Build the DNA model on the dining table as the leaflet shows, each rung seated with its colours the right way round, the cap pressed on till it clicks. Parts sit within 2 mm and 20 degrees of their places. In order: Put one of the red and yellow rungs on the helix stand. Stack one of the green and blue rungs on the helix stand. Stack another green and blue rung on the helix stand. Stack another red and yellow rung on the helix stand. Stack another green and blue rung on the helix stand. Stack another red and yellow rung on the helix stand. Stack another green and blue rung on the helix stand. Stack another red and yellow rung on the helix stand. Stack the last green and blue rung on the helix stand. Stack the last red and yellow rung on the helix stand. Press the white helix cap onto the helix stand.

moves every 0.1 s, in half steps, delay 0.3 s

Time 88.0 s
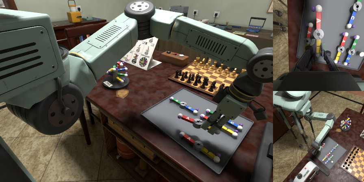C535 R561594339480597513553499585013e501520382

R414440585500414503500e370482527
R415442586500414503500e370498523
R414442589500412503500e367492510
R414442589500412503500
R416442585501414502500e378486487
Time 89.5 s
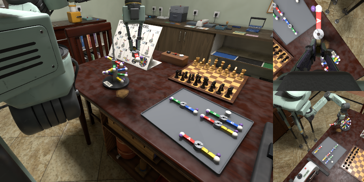C535 R497549406505597475402501481013e414511384

R421486584500428500500
R422498583501432502500
R431506574501440502500e482506489
R439510566501446502500e484522502
R456510548500462500500e488524504
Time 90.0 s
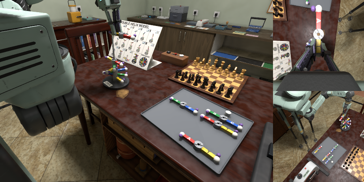C535 R475539428520597484439500421013e404509376

R476506528500478500500e496508501
R491504512501490502500e497502500
R498502504
hold
hold
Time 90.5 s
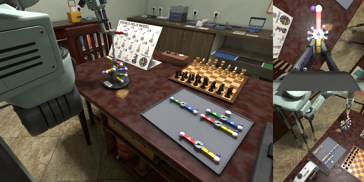C535 R462540443525597493476499403013e401512376

hold
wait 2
R500502500
R500506500
R498510501
R498512501
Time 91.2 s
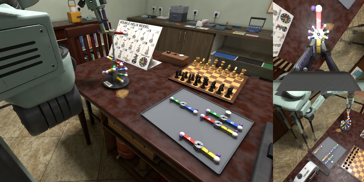C535 R461541443524597494477500403013e401512376

R500512500
R500514500
R500512500
R497512500
R499510498
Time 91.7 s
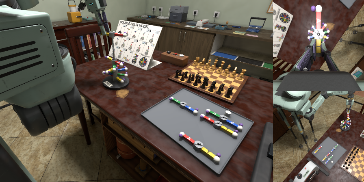C535 R462543443524597494477500403013e400513376

R500506500
hold
hold
R500510500
R500524500
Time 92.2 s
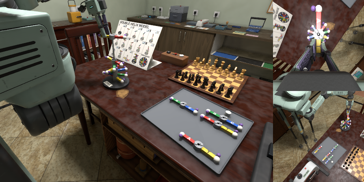C535 R461546443524597494477500403013e399514375

R500546500
R500564500
R500580500
R500586500
R500576500
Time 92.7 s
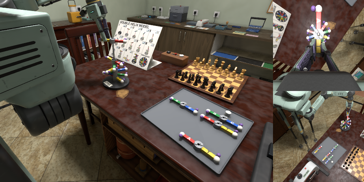C535 R461552443524597494477500403013e398516375

R499562498
R500540500
R500524500
R500510500
R500504500
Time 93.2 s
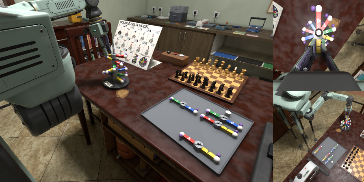C535 R461571443524597494477500403013e393525376

hold
hold
R500502500500500500513
hold
hold
hold
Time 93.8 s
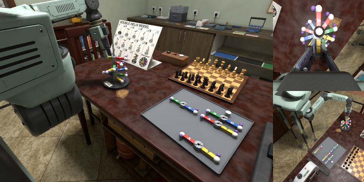C535 R461573443524597494477500403013e393526376

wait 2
R497496500
R497490500
R495482496500502500500
R494474485
R492474463500506500500
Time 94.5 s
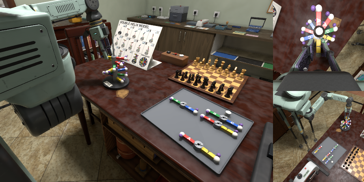C535 R461573443524597494477500403026e393526376

R494484435500512500500
R502500409500518500503
R509514388500520500500
R529522388500520500500e467514462
R552526399500520500500
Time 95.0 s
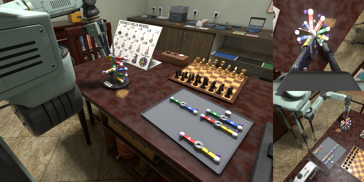C535 R460568436524597493473500404026e389524371

R581526422497518500500
R606526441497516500500
R623526450497514500500
R626526455499512498500
R629524456499512498500e581496574
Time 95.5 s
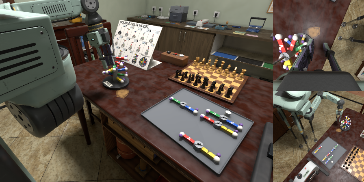C535 R469573411522597490457501410029e383525364

R626524455499512498500
R628526457499512498500
R628526457502512499500
R629526456502514499500
R628524457500512497500e618508551
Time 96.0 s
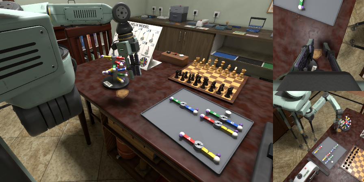C535 R501580399520597486447499415029e402523382

R630526457500512497500e626514545
R628526457500512497500
R628524457500512497500
R629524456500512497500
R630526457502512499500
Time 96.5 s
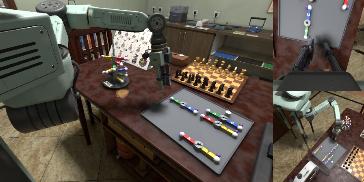C535 R534587387519597484437499422029e432522396

R630526457502512499500
R620524460500512497500
R610522463500510497500
R587518472502508499500e588530481
R561512482502506499500e556522485
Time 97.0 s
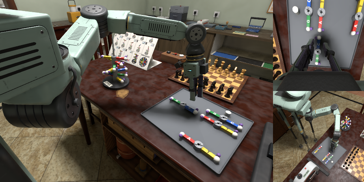C535 R566593376517597482429499429029e467526398

R533508490
R513502498
hold
hold
hold
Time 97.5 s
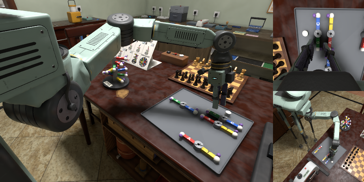C535 R586597369516597481424499435029e487531394

R500512500
R500526500
R500544500
R502550499
R500544497
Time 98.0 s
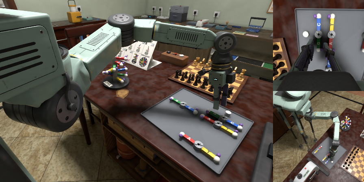C535 R586599369516597481425500434029e487532394

R500532500
R500518500
R500510500
hold
hold
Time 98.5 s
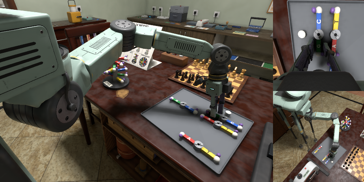C535 R586609369516597481425500434029e488537395

R500500500500500500471
hold
hold
hold
hold
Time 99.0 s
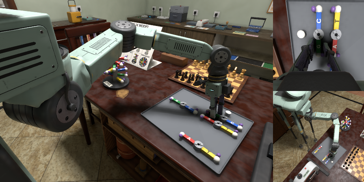C535 R586610369516597481425500434028e488537395

hold
hold
hold
hold
hold
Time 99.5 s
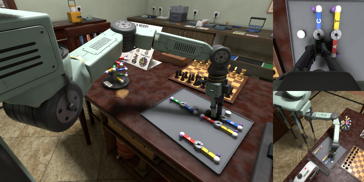C535 R586610369516597481425500434013e488537395

R500492500
R498482501
R494466502500498500500
R486452508500496500500
R467442520500490500500
R446434531500482500500
R421432542499474498500
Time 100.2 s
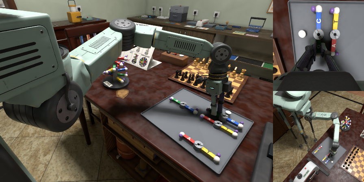C535 R586606369516597481425500434013e487535395

R407434552498470501500
R398434557498466501500
R398434557498466501500e385458496
R398434557498466501500e384462489
R396434558498468501500e390464480
